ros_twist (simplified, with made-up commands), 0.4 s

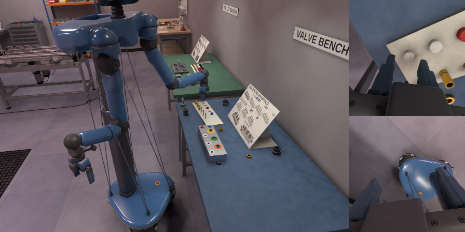R 43 -513 114, 0 0 -100, -99 12 0, 94. L 344 619 56, 0 0 -100, 0 -100 0, 40. Base. Camera 798 -1105 959, -33 79 -52, 93 37 -3

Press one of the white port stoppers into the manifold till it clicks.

right_twist: {linear: {x: 0.000, y: 0.000, z: 0.000}, angular: {x: 0.00, y: 0.00, z: 0.00}}
right_gripper: {position: 0.094}
left_twist: {linear: {x: 0.008, y: -0.008, z: -0.048}, angular: {x: 0.00, y: 0.00, z: 0.00}}
left_gripper: {position: 0.040}
cmd_vel: {linear: {x: 0.000, y: 0.000}, angular: {z: 0.000}}
